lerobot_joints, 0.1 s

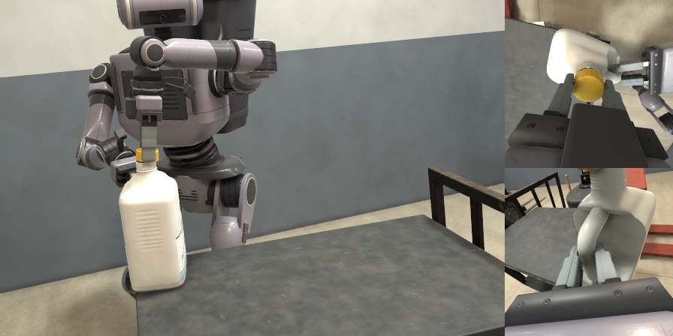R joints 43 -12 -51 71 -137 36 -16, 507 231 180, 40 86 -30, 91 -42 0, 24. L joints 107 38 -98 68 -76 90 161, 561 269 284, 9 -9 -99, -77 -64 -1, 46. Torso joints 338. Camera 1406 915 536, -87 -41 -28, -41 91 -7
{"right_j1.pos": 43.2, "right_j2.pos": -12.1, "right_j3.pos": -50.8, "right_j4.pos": 71.0, "right_j5.pos": -136.9, "right_j6.pos": 35.8, "right_j7.pos": -16.3, "right_grip.pos": 26, "left_j1.pos": 107.1, "left_j2.pos": 37.6, "left_j3.pos": -97.7, "left_j4.pos": 68.4, "left_j5.pos": -76.5, "left_j6.pos": 90.3, "left_j7.pos": 160.8, "left_grip.pos": 49, "t1.pos": 337.8}

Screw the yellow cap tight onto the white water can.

{"right_j1.pos": 43.2, "right_j2.pos": -12.1, "right_j3.pos": -50.8, "right_j4.pos": 71.0, "right_j5.pos": -136.8, "right_j6.pos": 35.9, "right_j7.pos": -16.2, "right_grip.pos": 0, "left_j1.pos": 106.5, "left_j2.pos": 34.1, "left_j3.pos": -98.6, "left_j4.pos": 64.2, "left_j5.pos": -76.5, "left_j6.pos": 92.0, "left_j7.pos": 159.5, "left_grip.pos": 39, "t1.pos": 337.5}
